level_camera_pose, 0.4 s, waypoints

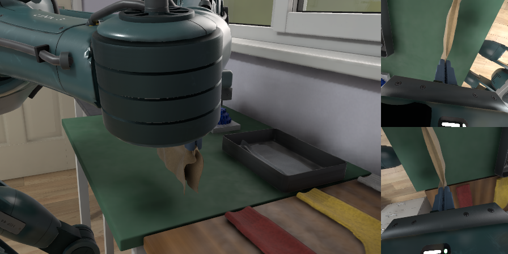R 11 204 530, 0 100 -2, 90 1 44, 2. L -56 202 656, 0 100 0, -90 -1 -44, 3. Base. Camera 327, 1 32 95, 100 -3 0
R503551383500600498590501544002 L486551414500600500410499456003 B500500500

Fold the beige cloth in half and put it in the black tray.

R504549383500600498590501544000 L487548415500600500410500456000
